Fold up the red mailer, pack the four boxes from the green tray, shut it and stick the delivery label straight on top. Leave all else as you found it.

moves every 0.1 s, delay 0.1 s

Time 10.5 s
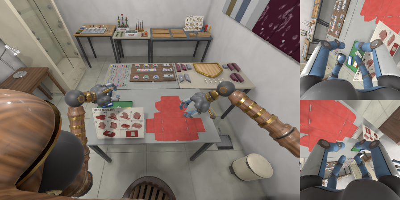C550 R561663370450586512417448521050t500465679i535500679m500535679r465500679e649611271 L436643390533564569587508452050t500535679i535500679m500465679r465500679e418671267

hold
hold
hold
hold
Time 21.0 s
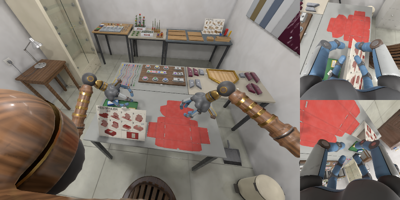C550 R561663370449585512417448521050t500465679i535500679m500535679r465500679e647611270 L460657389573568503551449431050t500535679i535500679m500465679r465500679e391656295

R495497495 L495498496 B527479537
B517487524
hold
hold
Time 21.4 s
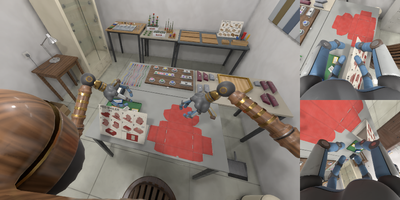C550 R560663368450586512417448521050t500465679i535500679m500535679r465500679e648611269 L459657388573568504551449431050t500535679i535500679m500465679r465500679e391657293

hold
hold
hold
hold
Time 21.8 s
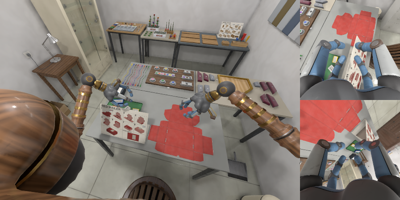C550 R562663370450586513417448521050t500465679i535500679m500535679r465500679e650611271 L460657389574568504551449431050t500535679i535500679m500465679r465500679e393656296

hold
L500499498500500500500
L499498497
hold
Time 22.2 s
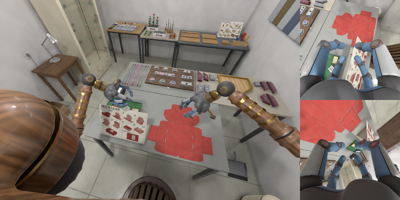C550 R561663369450586512417448521050t500465679i535500679m500535679r465500679e649611270 L460657389574568503551448431050t500535679i535500679m500465679r465500679e392656295

R502502498 L500500498
R513515499 L500504499499502503500
R523529500 L499508500497504505500
R529535500 L499509499497505506500
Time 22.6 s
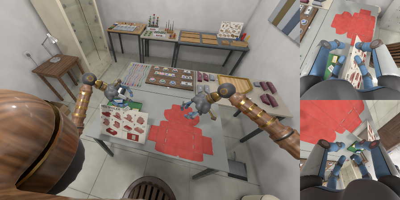C550 R567669370450586512417448521050t500465679i535500679m500535679r465500679e649614267 L460659389571570500550449430050t500535679i535500679m500465679r465500679e391655297

R531538499e499512488 L499508498497505506500
R531538498e499510490 L499508498498505505500e488487514
R530537498e497512491 L498508498498505505500e485484513
R530538498e495512493 L497508499497504506500e486483515
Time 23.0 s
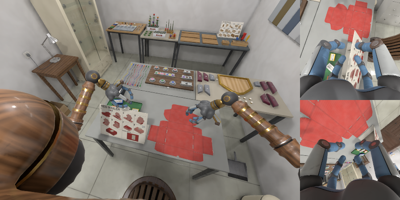C550 R578684370449585512417448521050t500465679i535500679m500535679r465500679e648618263 L459662389565575492549450429050t500535679i535500679m500465679r465500679e387651301

R530538499e494511496 L498508499497504506500e487483516
R531538499e494511498 L499508499497505505500e488483515
R531538499e493510500 L499508499498505505500e489483515
R530538499e492510502 L499508498498504506500e489483516
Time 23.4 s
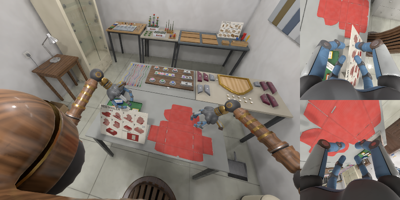C550 R592702370449585512417448521050t500465679i535500679m500535679r465500679e646624259 L458667389558580484548451428050t500535679i535500679m500465679r465500679e382644306

R530537499e491509505 L498508498497504506500e490483517
R531537499e490509508 L498508499497505505500e492483517
R531538499e488508511 L498509499497505505500e494483517
R530538499e487507514 L499509499498504506500e495483517
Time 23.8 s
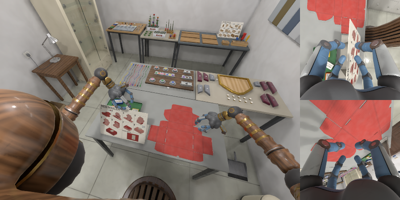C550 R605719370449585512417447521050t500465679i535500679m500535679r465500679e642628260 L456671388550584477547452426050t500535679i535500679m500465679r465500679e377637312

R528536499 L498508499498504506500e495483517
R523529499 L498506498498504505500e496483517
R518521498 L499505498498504504500e496484515
R510512498 L499503498e496486512
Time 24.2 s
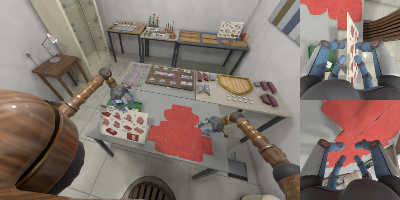C550 R617735370449585512417447520050t500465679i535500679m500535679r465500679e636631267 L455676388540587470546453425050t500535679i535500679m500465679r465500679e373628319

R505506499 L500501498499501501500e497490509
L500500498e499494506
R501500499500500499500 L500499499
hold
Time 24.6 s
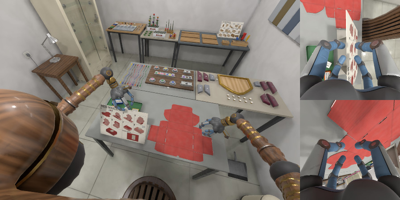C550 R619737370450586512417448521050t500465679i535500679m500535679r465500679e635632268 L455676388539587469546452425050t500535679i535500679m500465679r465500679e372625321

hold
hold
L501500498i499500500m500501500
L505506496t500496500i495500500m500505500r505500500
L509514494
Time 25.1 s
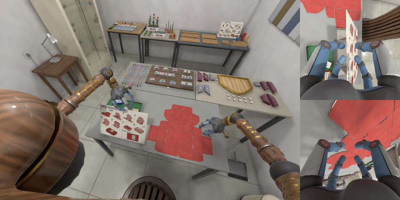C550 R619737370450586512417449521050t500465679i535500679m500535679r465500679e635631268 L456677388539587469546452425048t500534679i533500679m500467679r466500679e373626321

L511519492t500496500i495500500m500505500r505500500
L510521491t500496500i495500500m500505500r505500500
L509519491t500496500i495500500m500505500r505500500
L507515492t500496500i495500500m499500500r505500500
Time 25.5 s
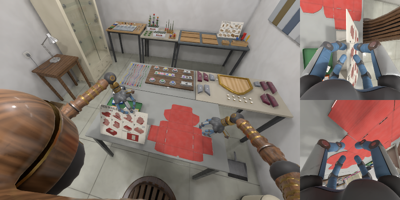C550 R619737370450586512417449521050t500465679i535500679m500535679r465500679e635631268 L460686384539587469546452425036t500528679i527500679m500473679r472500679e375631318

L505510494t500496501i494500500r506500500
L504507496t500496501i500500499m500498500r506500500
L503504497t500495500r506500500
L502502497t500494500r506500500
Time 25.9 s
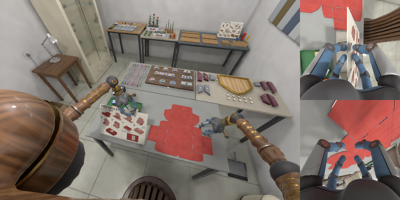C550 R619737370450586512417448521050t500465679i535500679m500535679r465500679e635631268 L462690383539587469546452425032t500523679i525500678m500471679r479500679e377633317

L501501498t500494500r506500500
L501501498t500494500r506500500
Lt500494499r506500499
L500500499t500494499r507500499
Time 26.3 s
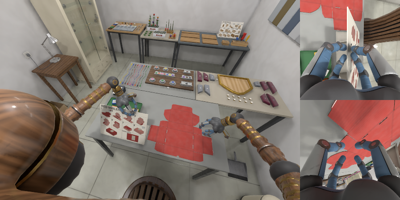C550 R619737370450586512417448521050t500465679i535500679m500535679r465500679e635631268 L462691383539587469546452425024t500516679i526500678m500471679r485500680e377634317

L500500499t500494500i501500501r506500500
L499500499t500495500r501500499
L490500501t500495500e496495502
L480499504t500498498i497500499m500503499r506500497e493492500
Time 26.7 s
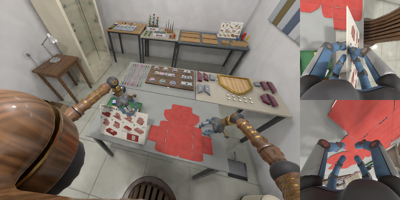C550 R619737370450586512417448521050t500465679i535500679m500535679r465500679e635631268 L461691383539587469546453425019t500510680i527500679m500471679r487500680e376633317

L473499506t500495496i492500496m500508496r512500495e492493498
L470499507t500496500i497500500m500503500r501501500e492493498
L469499507t500496500i501501501m500503501e493493499
L469499507i502501501m500501502r499501499e493492500
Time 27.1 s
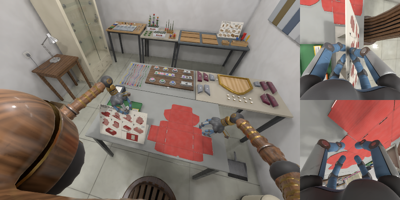C550 R619737370450586512417448521050t500465679i535500679m500535679r465500679e635631268 L448691386539587469546452425013t500509680i525499679m500476678r487498680e372630315

L470500506m500504501e493492501
L471499506m500505500e494492501
L471499506m500506499e495492501
L471499507m500506499e495492502
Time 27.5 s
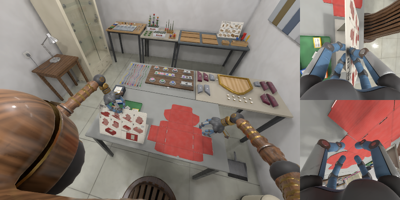C550 R619737370450586512417449521050t500465679i535500679m500535679r465500679e635631268 L435691390540586469546452425008t500508680i526500679m500481679r487498679e369627314

L470499507m500503500e495491503
L470499507t500493496i492500496m499507496r509502495e495491503
L470499506t500488492i484500492m499514491r516502490e496491504
L471499506t500488493r516502491e496492504
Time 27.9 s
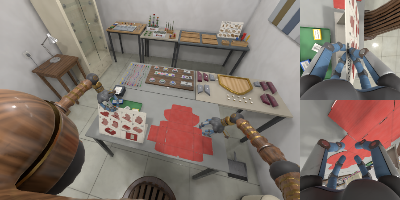C550 R619737370450586512417449521050t500465679i535500679m500535679r465500679e635632268 L421691393540586469546452425003t500507679i522498677m501484678r488498679e366624314

L470498507i489502495e496491505
L470498507t500488493i490504495m498514492r517501490e497491506
L471499506t500487492i489505494m498516490r519501488e498490506
L472499506t500486491i487505493m497517489r521501487
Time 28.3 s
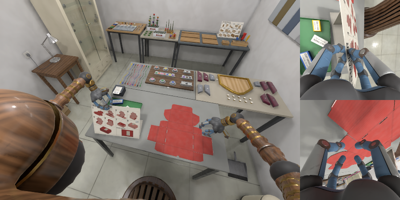C550 R619737370450586512417449521050t500465679i535500679m500535679r465500679e635631268 L408691397540586469546452425001t500506678i520497676m501485677r488499679e364620315

R500499498 L475498505
L480499503i487506493
L487499502
L493498501
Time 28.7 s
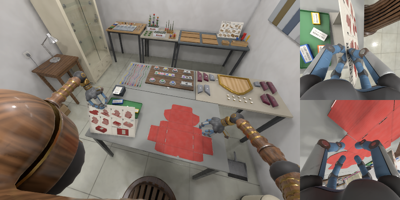C550 R619737370450586512417449521050t500465679i535500679m500535679r465500679e636632268 L399691399540586468546452425001t500506678i519496676m501486677r488499679e364617317

hold
Lm496517489
hold
hold
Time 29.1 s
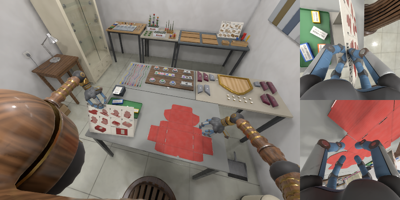C550 R619737370450586512417449521050t500465679i535500679m500535679r465500679e636632268 L398691399539586469546452425001t500506678i519497676m501486677r488499679e364617317

Lt500483489i484506491m496521486r524501484
Lt500478485i476506485m495528480r532501477
Lt500477484m495529479r533501476
L499500498i477507485m495529479
L494500500501502500500
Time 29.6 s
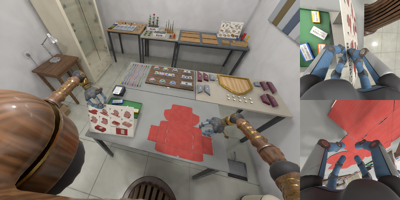C550 R619737370450586512417449521050t500465679i535500679m500535679r465500679e635632268 L398691399539586468546452425000t500506678i517496675m501487676r488500678e364617318

L488500501501504500500i479508486
L485499502502505500500
L484498503502505500500m495528479
L483498503501506500500m495528479r533500475e501488511
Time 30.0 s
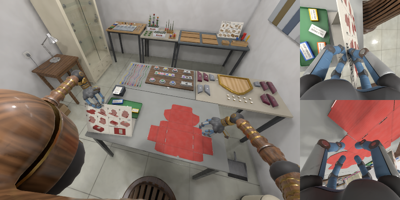C550 R619737370450586512417449521050t500465679i535500679m500535679r465500679e636632268 L391691401537587466541452422000t500506678i516495675m500487676r488500678e364615320

L483499502501506500500i480509487
L484499502501505500500
L486499502501505500500
L492498501i481510488
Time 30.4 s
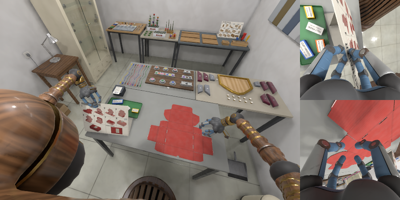C550 R619737370450586512417449521050t500465679i535500679m500535679r465500679e636632268 L384691402535586463535451420000t500506678i516494674m500487676r488501678e365610325

L498498500
hold
Li482511488m495528479
hold
hold
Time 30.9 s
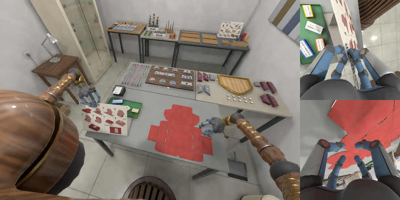C550 R619737370450586512417449521050t500465679i535500679m500535679r465500679e636632268 L383691402534586463534452419000t500506678i516494674m499487676r488501678e365610326

L501499499i482511489
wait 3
L493499500i483512489
L485499502
L480499503
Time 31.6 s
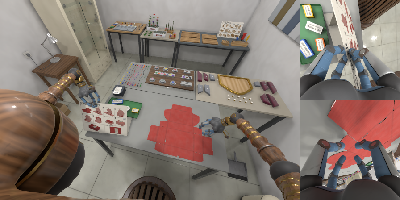C550 R619737370450586512417448521050t500465679i535500679m500535679r465500679e636632268 L381691403534586463534452419000t500506678i516494674m499487676r488501678e365609327

L479499503m494527480
L478499503i483512490
L479498502502501501500
L481498502
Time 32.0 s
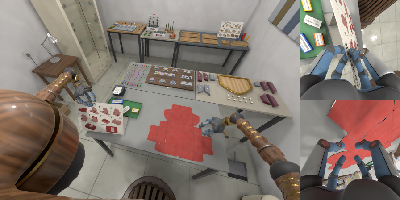C550 R619737370450586512417449521050t500465679i535500679m500535679r465500679e636632268 L372691405535586463534451420000t500506678i516494675m499487676r488501678e367606331

L485498502i484513490
L490499501
L495499499
L498499499
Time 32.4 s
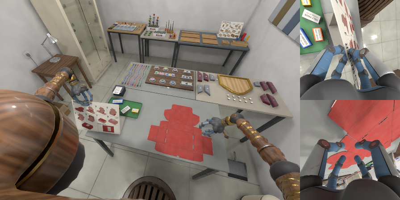C550 R619737370450586512417449521050t500465679i535500679m500535679r465500679e636632268 L366691406534586463534452419000t500506678i516494675m499487676r488501678e369605334

hold
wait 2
Lt500488493i492504496m497514491r518499489
Lt500499500i499500500m500501500r501500500
Lt500501500i501500500m500499500r499500500
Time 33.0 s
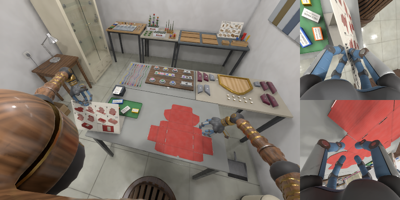C550 R619737370450586512417449521050t500465679i535500679m500535679r465500679e636632268 L365691406534587463534452419000t500506679i516494675m499487676r487501679e369605334

Lt500501500i502501500m500499500r499500500
Lt500501499i502502500m500499499r499500499
Lt500502499i503502500m499498499r498500499
Lt500512501i512504502m499489500r493500499
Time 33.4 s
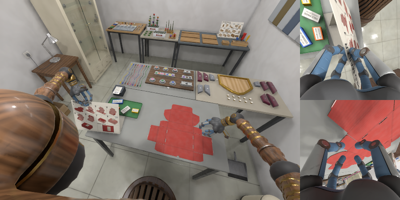C550 R619737370450586512417449521050t500465679i535500679m500535679r465500679e636632268 L365691406534587464534453419005t500509679i518493675m500484677r484501679e368605333

Lt500516501i522505503m500482502r488499500
Lt500520500i530506502m501479502r483499500
Lt500515499i529507501m501486502r486499501
Li518505501m500494501
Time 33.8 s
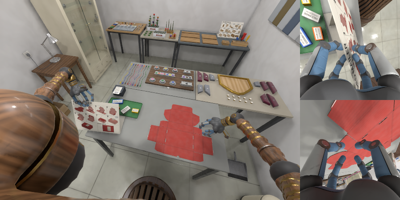C550 R619737370450586512417449521050t500465679i535500679m500535679r465500679e636632268 L365691406534587464534453419042t500528679i543498678m500466678r471500678e368605333

Lt500504500i500501501m500500501
Li490499501m500502500
Li488498501
L500496499i491499500
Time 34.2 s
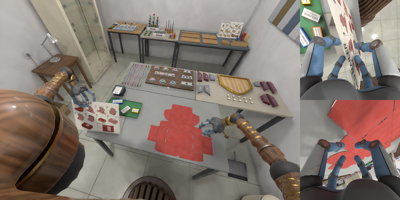C550 R619737370450586512417449521050t500465679i535500679m500535679r465500679e636632268 L365691406534587464534453418051t500534679i547501679m500464679r465500679e368605333

L498491501i494500500m500501500
L495483504e504487514
L492475508i496501500e506480518
L490469510
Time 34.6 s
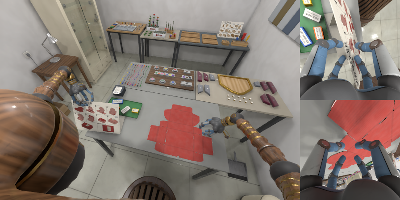C550 R619737370450586512417449521050t500465679i535500679m500535679r465500679e636631268 L363686408534587464534453419050t500534679i540500679m500465679r465500679e369600336

L489467511
L500474508501502500500i498500500
L519486500502504499500i497500500
L532495493503506499500
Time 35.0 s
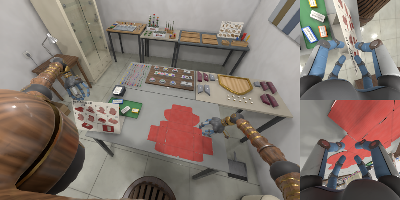C550 R619737369450586512417449521050t500465679i535500679m500535679r465500679e636632268 L362675413533587464532454417050t500534679i537500679m500465679r465500679e368595338

L540497491504508499500e489510483
L548496491504509498500
L554496491505510498500e494506489
L556497490505510498500e495501493
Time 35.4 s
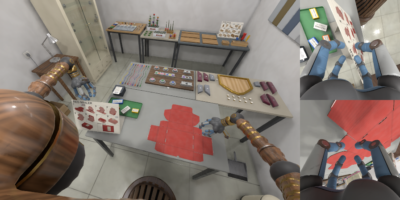C550 R619737370450586512417449521050t500465679i535500679m500535679r465500679e636632268 L380674410530589466521459411050t500534679i535500679m500465679r465500679e363599329

L556497490505510498500e499503497
L555497490505510497500e503508500
L555497490505510497500e505510501
L555496490505510497500e508510505
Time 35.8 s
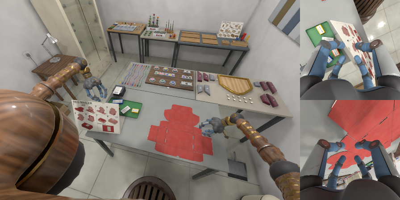C550 R619737370450586512417448521050t500465679i535500679m500535679r465500679e635632268 L404673407526591468505466406050t500534679i535500679m500465679r465500679e361602327

L555496490505511497500e510509509
L556497490505511498500e512508511
L555497490505510498500e514507514
L554496491505510498500e515507514
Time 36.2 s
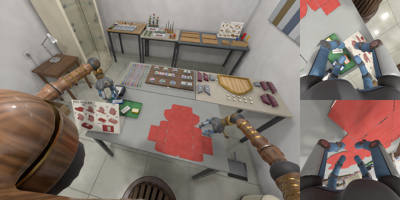C550 R619737370450586512417449521050t500465679i535500679m500535679r465500679e636631268 L428672403523593471489473404050t500534679i535500679m500465679r465500679e365605330

L554498491505510498500e517507516
L554500491505510498500e519507517
L553504490504510497500e521508518
L552510490505510497500e523510518
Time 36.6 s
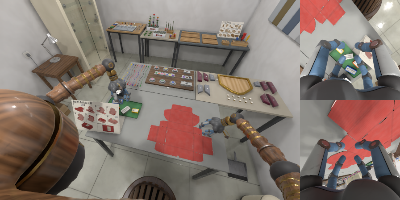C550 R619737370450586512417449521050t500465679i535500679m500535679r465500679e635632268 L449672400521594475475480405050t500534679i535500679m500465679r465500679e370607335

L550517491505510498500e525513516
L548522491505509498500e527514516
L546526491505508498500
L545528492505508498500e531523510
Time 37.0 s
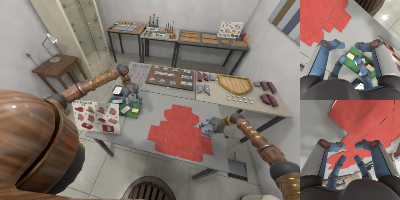C550 R619737370450586512417449521050t500465679i535500679m500535679r465500679e635632268 L471679397520595478460487409050t500534679i535500679m500465679r465500679e380612341

L544529492505508499500e533524509
L543530492505508499500e532518510
L544529492505509498500e532514511
L544529492504509498500e533513511
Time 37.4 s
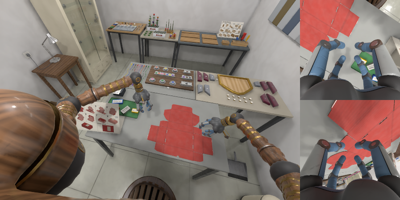C550 R619737370450586512417449521050t500465679i535500679m500535679r465500679e635632268 L493694394519596482447494415050t500534679i535500679m500465679r465500679e396622346

L543530492505508498500e534513510
L543530492505508498500e535512509
L543529492505508499500
L543529492505508499500
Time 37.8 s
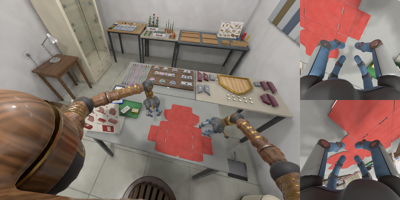C550 R619737370450586512417448521050t500465679i535500679m500535679r465500679e635632267 L513708391519597485436500423050t500535679i535500679m500465679r465500679e411627350

L543530493505508498500
L543530493505508498500e539509505
L543529493506508498500e541506506
L543529493506508498500e543506504
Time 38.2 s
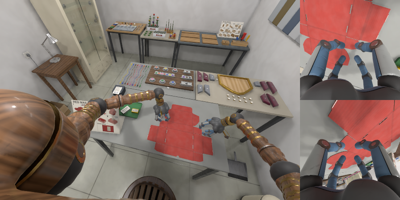C550 R619737370450586512417448521050t500465679i535500679m500535679r465500679e635632267 L532722388519598489427506432050t500535679i535500679m500465679r465500679e428631353

L543529493505508498500
L542529493505508498500
L537525494505507498500
L529520495504506498500
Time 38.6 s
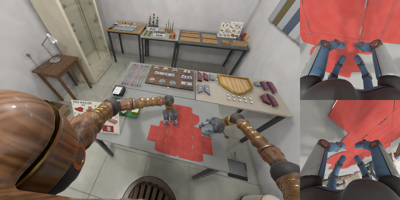C550 R618737369450586512417448521050t500465679i535500679m500535679r465500679e635632267 L551735385519598493419512443050t500535679i535500679m500465679r465500679e447634352

L519513497503504499500
L510506499502502499500
L503502500
hold
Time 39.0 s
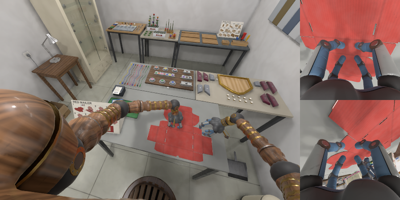C550 R618737370450586512417448521050t500465679i535500679m500535679r465500679e634632267 L559741384520598495416514448050t500535679i535500679m500465679r465500679e454635351

hold
hold
L499499499
hold
hold
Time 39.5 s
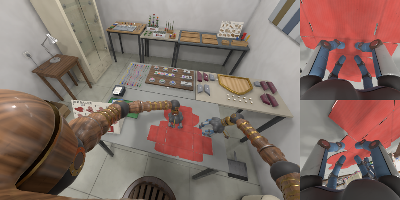C550 R618737370450586512417448521050t500465679i535500679m500535679r465500679e635632267 L559741384520598495416515448050t500535679i535500679m500465679r465500679e454635351

R497498500 L497499500e503497503
hold
hold
hold
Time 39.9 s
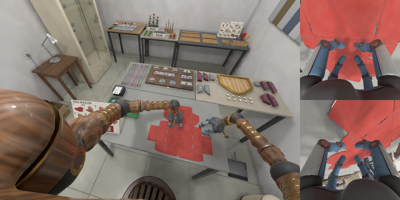C550 R618736370450586512417448521050t500465679i535500679m500535679r465500679e635631267 L559741384520598495416515448050t500535679i535500679m500465679r465500679e453635352

R499499499 L499503499t500496500i496500500m500503500r504500500
R499499500 L499507499t500491500i490500500m500509500r510500500
L498509500t500488500i487500500m500512500r513500500
R499500500 L498510501t500489500i488500500m500512500r508500500
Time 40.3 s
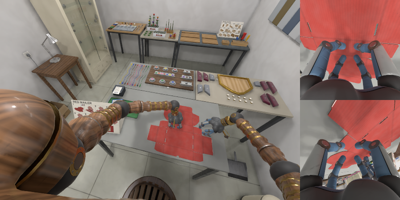C550 R618737370450586512417448520050t500465679i535500679m500535679r465500679e634631268 L559743384520598495416514448039t500528679i530500680m500470679r471500680e454635351

L499509500t500494500i493500499m500506500r507500499
L499507500t500498499m500502499
R499499499 L499506499t500496498i493500497m500506497r509500497
L498507499t500499500i499500500m500502500r501500500
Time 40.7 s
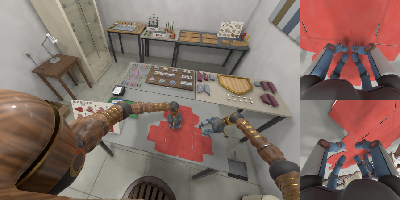C550 R618737370450586512417448521050t500465679i535500679m500535679r465500679e634631268 L559747385520598495416514448021t500520678i520500678m500479678r481500678e456637349

R499499500 L498507499
L498506499t500502501
R499500500 L499509500t500503501
L499510500t500504502r497501502
